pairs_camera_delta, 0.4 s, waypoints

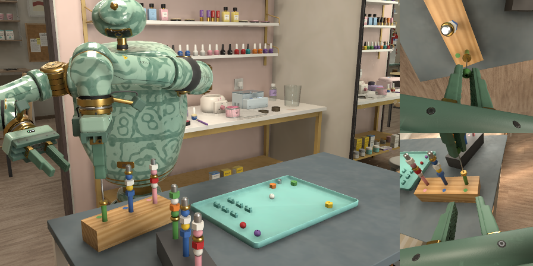R -317 77 850, 74 58 -34, -53 19 -83, 30. L -200 77 778, 2 97 24, 13 24 -96, 13. Base. Camera 410, -1 -97 -23

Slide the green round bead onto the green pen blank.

R: position x=+0 y=+0 z=+0 | L: position x=+1 y=+10 z=+3 grip=-13 | base forward=+0 left=+0 turn_left=+0.0
